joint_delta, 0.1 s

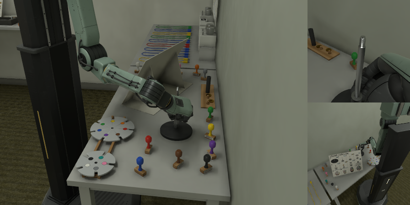R joints 13 4 85 46 -87 -44, 487 85 79, -32 38 -87, 77 64 0, 13, tips 18 40 148, 31 73 150, 8 73 149, -13 50 71. Torso joints 798. Base. Camera 956 -895 728, -45 76 -47, 86 51 0

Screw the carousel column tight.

R499407602475640653487t503516495i498492497m499494498r500500498 B500500500
